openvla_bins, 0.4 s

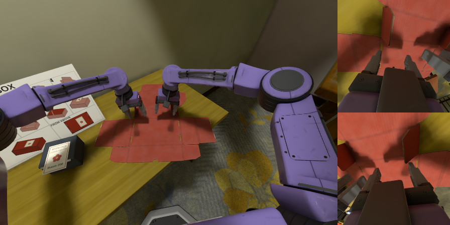R -17 -7 670, -16 66 74, 99 8 14, 79. L -155 8 649, 20 64 75, 98 -16 -13, 66. Base. Camera 568, 0 -66 -75

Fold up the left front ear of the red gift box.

120 171 120 128 145 113 255 102 186 93 126 115 139 239 128 128 128
